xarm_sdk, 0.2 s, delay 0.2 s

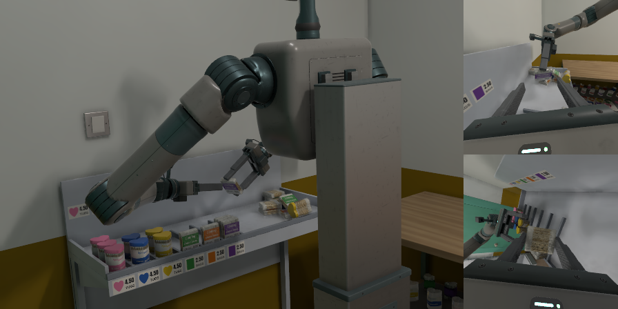R 583 -103 151, -1 83 -55, 15 -54 -83, 75. L 567 8 168, 20 -96 -19, -96 -23 13, 86. Base. Camera -991 999 630, 80 -56 -19, -58 -81 -5
right.set_servo_cartesian([582.6, -102.6, 151.4, -123.7, -7.0, 5.4])
right.set_gripper_position(495)
left.set_servo_cartesian([567.1, 8.0, 167.6, 144.8, -76.5, -42.2])
left.set_gripper_position(568)
base.move(0.0, 0.0, 0.0)

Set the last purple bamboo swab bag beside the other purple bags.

right.set_servo_cartesian([587.5, -92.1, 154.0, -119.7, -0.2, 0.1])
right.set_gripper_position(478)
left.set_servo_cartesian([566.9, 8.1, 167.8, 144.3, -76.4, -41.7])
base.move(0.0, -0.1, 0.0)
